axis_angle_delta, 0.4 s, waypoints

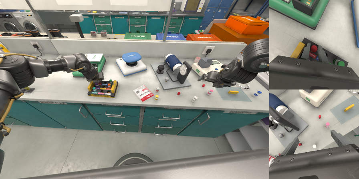R 487 -501 177, 52 -30 -80, -50 -87 0, 110. L 709 226 55, 57 8 -82, 13 -99 -1, 26. Base. Camera 128 -8 578, 65 -6 -76, -10 -100 0

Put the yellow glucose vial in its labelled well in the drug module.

right position: 0.0 0.0 0.0
left position: -0.3 -1.2 6.3; rotation: -0.04 -0.12 -0.99 2.2; gripper: 4.2
base: 0.0 0.0 0.0
